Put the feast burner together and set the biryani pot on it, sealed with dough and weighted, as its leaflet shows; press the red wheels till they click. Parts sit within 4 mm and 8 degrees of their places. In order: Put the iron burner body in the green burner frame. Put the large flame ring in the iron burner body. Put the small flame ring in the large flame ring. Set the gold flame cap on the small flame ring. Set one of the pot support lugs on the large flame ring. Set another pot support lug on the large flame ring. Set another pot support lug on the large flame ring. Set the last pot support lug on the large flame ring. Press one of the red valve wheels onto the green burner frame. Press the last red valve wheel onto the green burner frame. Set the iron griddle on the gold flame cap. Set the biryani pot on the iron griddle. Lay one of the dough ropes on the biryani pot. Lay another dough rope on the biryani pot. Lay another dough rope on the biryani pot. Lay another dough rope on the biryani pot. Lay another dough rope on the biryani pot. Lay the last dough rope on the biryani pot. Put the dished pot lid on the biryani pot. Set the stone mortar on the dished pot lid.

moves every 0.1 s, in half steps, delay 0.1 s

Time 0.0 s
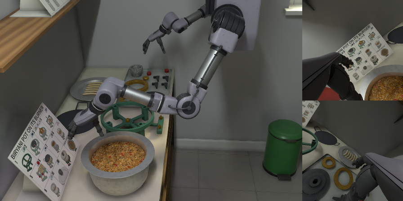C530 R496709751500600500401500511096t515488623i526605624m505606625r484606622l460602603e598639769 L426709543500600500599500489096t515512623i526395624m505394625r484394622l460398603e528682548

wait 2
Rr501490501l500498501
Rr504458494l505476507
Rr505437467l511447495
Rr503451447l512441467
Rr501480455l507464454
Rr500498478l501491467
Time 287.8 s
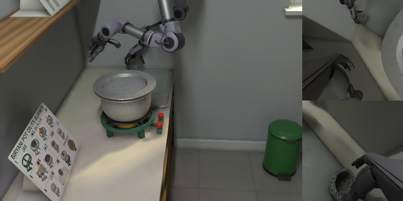C530 R462758816500600502401501484096t515488623i526603625m505606625r489540566l473538559e536658786 L414685680439577480511484402064t515493624i524414625m505414625r489460566l473462559e519650639

R507536498t500503501i500499500m500499500
R503526500t500507502i500496501m500495500
R500516500i500497500
R503510500498500499500t500502500i500504499m500495500
Rt499500500m500495500
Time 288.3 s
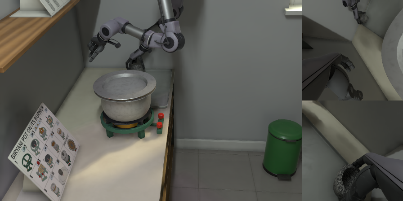C530 R462765815500600500401500485095t515491624i525600626m505602625r489540566l473538559e529657789 L414685680439577480511484402064t515493624i524414625m505414625r489460566l473462559e519650639

Rm500495500
Rt500499500m500495500
Rm500495500
Rt500509502i500497501m500497500
Rt500529504i499487503m500489500r500500498l500500498
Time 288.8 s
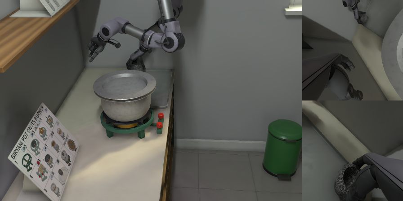C530 R463766815500600500401500485095t515490624i526604625m505596625r489540566l473538559e528656790 L414685680439577480511484402064t515493624i524414625m505414625r489460566l473462559e519650639

Rt501545501i499479504m500480498r500500497
Rt502549498i498478503m500475496r500500497l500500497
Ri499478503m500473496r500500497
R496496502t503546497i499478503r500500497l500500498
R497476500i499479502r500500497l500500498
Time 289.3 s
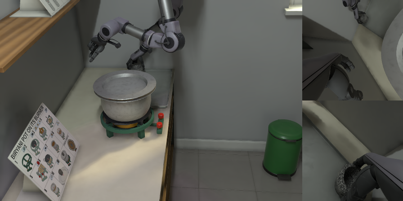C530 R463766815500600500401500485084t514498625i525598626m505595625r489540562l473538556e529656789 L414685680439577480511484402064t515493624i524414625m505414625r489460566l473462559e519650639

R497448500500498500500i499479502r500501497l500500498
R498418499500494500500
R500392494500488500500i499481502r500501497l500501498
R498380487500482500500
R496374483499476502500
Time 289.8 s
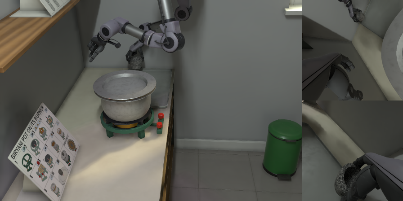C530 R464744813501600500403501476083t514498625i525597626m505596625r488542557l473539553e546658784 L414685680439577480511484402064t515493624i524414625m505414625r489460566l473462559e518650639

R494370482499472502500i499481502r500501499l500501499
R496372480499472502500
R495372478499472502500
R497376476499472502500
R495380478500472500500
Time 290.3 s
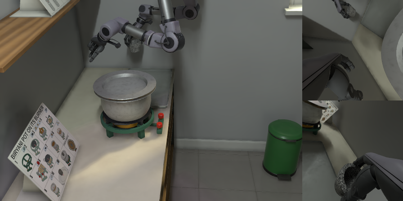C530 R463713808500600500411500455083t514498625i525597626m505596625r488543556l472539552e554657785 L414685680439577480511484402064t515493624i524414625m505414625r489460566l473462559e518650639

R497388479500474500500
R497408482499480502500
R496428486497484500500
R496458492498490499500
R497478497
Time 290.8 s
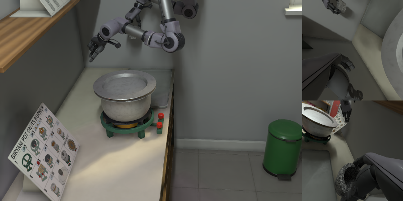C530 R463689803500600500421500439083t514498625i525597626m505596625r488543556l472539552e553656789 L414685680439577480511484402064t515493624i524414625m505414625r489460566l473462559e519650639

R498490499499498502500
hold
hold
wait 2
B499501501
B498505506
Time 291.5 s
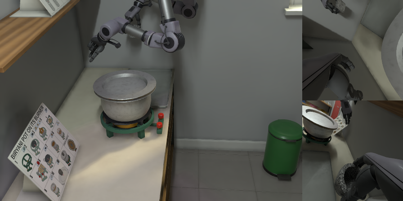C530 R463688803500600500422500438083t514498625i525597626m505596625r488543556l472539552e552656789 L414685680439577480511484402064t515493624i524414625m505414625r489460566l473462559e519650639

Ri499481502m500472496l500501499 B495511516
Ri499482502 B492520527
R500498497 B488528538
Ri499482502 B484535548
Rt503544497i499482502 B481540557
